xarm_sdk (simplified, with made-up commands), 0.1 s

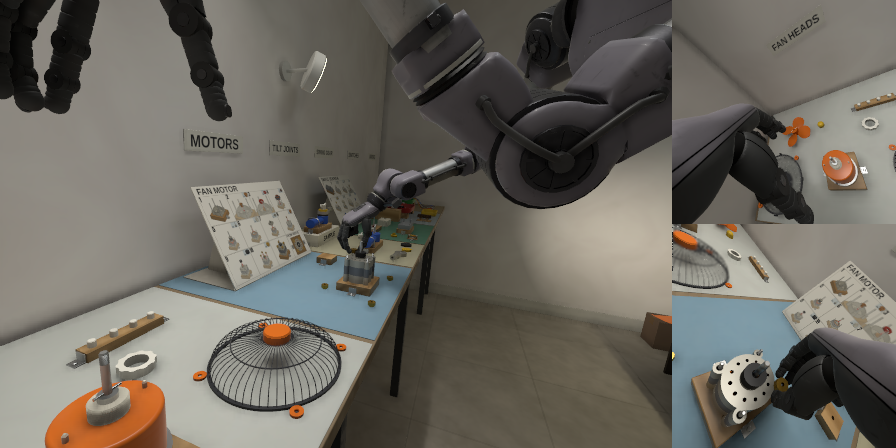R 362 -506 105, 0 -1 -100, 99 11 0, 17, tips 15 32 124, 22 64 125, 5 63 125, -12 42 57, -27 39 52. L 602 157 394, 0 0 -100, -100 0 0, 96, tips 15 12 123, 26 -105 124, 5 -106 125, -16 -106 122, -40 -102 103. Base. Camera 468 399 360, -5 -98 -20, -100 4 5
right.set_servo_cartesian([362.0, -506.3, 104.6, -179.7, 0.3, 96.6])
right.set_gripper_position(147)
right.move_thumb(14.8, 31.9, 123.7)
right.move_index(22.0, 63.8, 125.1)
right.move_middle(5.0, 63.3, 124.7)
right.move_ring(-11.6, 41.5, 56.7)
right.move_little(-27.5, 38.9, 51.8)
left.set_servo_cartesian([602.3, 157.2, 394.1, 180.0, 0.0, -90.0])
left.set_gripper_position(850)
left.move_thumb(15.0, 12.0, 123.1)
left.move_index(25.9, -105.4, 124.4)
left.move_middle(5.0, -106.2, 125.3)
left.move_ring(-16.1, -106.4, 121.7)
left.move_little(-39.7, -102.0, 103.2)
base.move(0.0, 0.0, 0.0)

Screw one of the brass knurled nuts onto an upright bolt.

right.set_servo_cartesian([361.2, -507.0, 105.6, -179.7, 0.3, 114.1])
right.set_gripper_position(143)
right.move_thumb(15.8, 31.9, 123.7)
right.move_index(21.8, 63.7, 125.0)
right.move_ring(-11.7, 41.0, 56.1)
right.move_little(-27.6, 38.4, 51.2)
left.set_servo_cartesian([602.4, 157.2, 394.2, 180.0, 0.0, -90.0])
base.move(0.0, -0.1, 0.0)
